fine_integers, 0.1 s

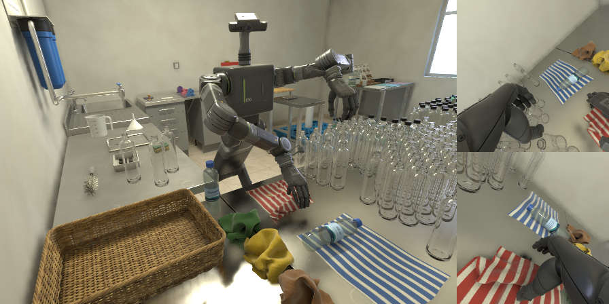R 469 -110 37, 3 0 -100, 98 -17 3, 93, tips 15 -7 124, 21 101 125, 4 102 125, -12 103 122, -28 101 104. L 503 52 363, 0 0 -100, -98 22 -1, 46, tips 15 -17 124, 21 -77 125, 4 -77 125, -13 -77 122, -28 -79 109. Base. Camera 1023 -813 604, -77 52 -38, 57 82 -4
46923,-11041,3719,23858,20088,325,9347,1506,-686,12430,2099,10108,12523,367,10215,12509,-1235,10276,12192,-2770,10112,10395,50319,5211,36276,-19617,24524,-98,4553,1486,-1678,12391,2120,-7721,12514,377,-7740,12544,-1261,-7748,12184,-2755,-7940,10937,0,0,0

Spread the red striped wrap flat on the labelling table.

46366,-10258,4410,23927,20146,170,8502,1506,214,12530,2099,9807,12623,367,10115,12509,-1235,9676,12192,-2770,9712,10595,50355,5217,36282,-19613,24517,-90,4600,1497,-1655,12392,2116,-7755,12513,381,-7767,12540,-1255,-7674,12186,-2751,-7958,10935,-10,8,0
